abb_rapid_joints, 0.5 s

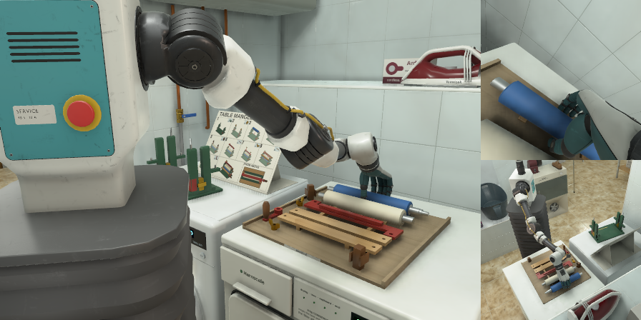R joints 30 44 37 22 -44 26, 432 -723 884, 0 0 -100, 61 -79 0, 57, tips 15 11 124, 21 82 125, 4 83 125, -12 83 121, -28 85 109. Torso joints 443. Base. Camera -577 -191 1306, 96 -11 -26, -12 -99 -2
MoveAbsJ [30.2,44.3,37.2,22.3,-44.2,25.7], vmax, fine, tool0;
g_MoveTo 56.6;
Set_thumb [14.7,11.1,124.0];
Set_index [21.3,82.4,125.4];
Set_middle [4.2,83.0,124.9];
Set_ring [-12.4,83.1,121.4];
Set_little [-27.9,84.8,109.0];
Set_torso [443.5];
Set_base [0.0,0.0,0.0];

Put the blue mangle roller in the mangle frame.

MoveAbsJ [29.9,44.4,37.7,22.3,-44.4,26.0], vmax, fine, tool0;
g_MoveTo 43.8;
Set_thumb [14.7,18.1,124.0];
Set_index [21.3,76.4,125.4];
Set_middle [4.2,76.9,125.0];
Set_ring [-12.4,77.0,121.4];
Set_little [-27.9,78.8,109.0];
Set_base [0.0,-0.1,0.0];
